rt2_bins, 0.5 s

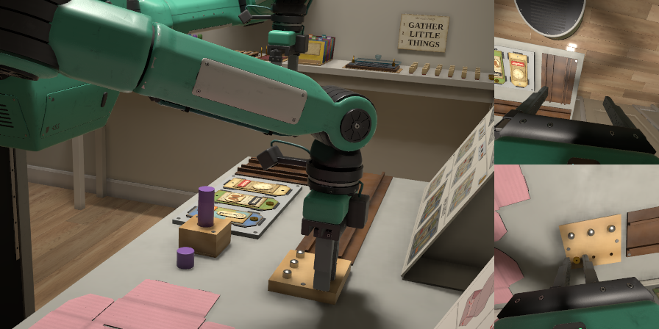R 680 -270 25, 0 -1 -100, 1 100 -1, 24. L 452 290 166, 0 0 -100, 1 100 0, 110. Base. Camera 814 -1004 393, -31 91 -29, 94 33 5

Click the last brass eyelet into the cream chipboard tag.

0 128 128 128 128 129 128 255 128 128 128 128 128 128 0 128 128 128
